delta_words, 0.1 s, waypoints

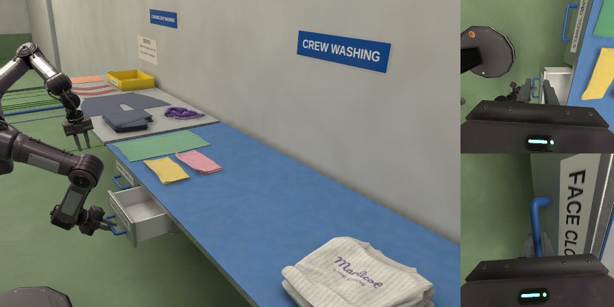R -475 935 1394, 67 59 46, 49 -81 33, 14. L -607 638 1543, 12 99 7, 85 -14 50, 25. Base. Camera 1629, 1 39 92, 100 -2 0

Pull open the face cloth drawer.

R left 12 up 1 near 8 tipaway 0 close 13 L up 1 B500500500
